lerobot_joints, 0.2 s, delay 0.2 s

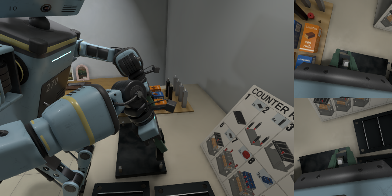R joints 102 61 -77 108 67 -73 43, 569 -321 940, 44 4 -90, 9 -100 0, 22. L joints 102 -2 -77 82 49 -98 82, 550 -76 943, 44 4 -90, 8 -100 0, 22. Torso joints 418. Base. Camera 526 -680 1307, 0 88 -48, 100 -1 -2
{"right_j1.pos": 102.3, "right_j2.pos": 61.2, "right_j3.pos": -77.4, "right_j4.pos": 107.9, "right_j5.pos": 67.0, "right_j6.pos": -73.3, "right_j7.pos": 42.9, "right_grip.pos": 20, "left_j1.pos": 102.1, "left_j2.pos": -1.9, "left_j3.pos": -77.4, "left_j4.pos": 82.4, "left_j5.pos": 48.5, "left_j6.pos": -98.0, "left_j7.pos": 81.8, "left_grip.pos": 20, "t1.pos": 418.0, "forward.pos": 0.0, "left.pos": 0.0, "turn_left.pos": 0.0}

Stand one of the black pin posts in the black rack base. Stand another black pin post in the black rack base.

{"right_j1.pos": 100.9, "right_j2.pos": 60.9, "right_j3.pos": -77.8, "right_j4.pos": 106.5, "right_j5.pos": 66.0, "right_j6.pos": -71.6, "right_j7.pos": 42.3, "right_grip.pos": 0, "left_j1.pos": 100.7, "left_j2.pos": -2.9, "left_j3.pos": -78.4, "left_j4.pos": 80.7, "left_j5.pos": 47.2, "left_j6.pos": -96.5, "left_j7.pos": 81.8, "left_grip.pos": 0, "t1.pos": 418.1, "forward.pos": 0.1, "left.pos": -0.2, "turn_left.pos": 0.0}
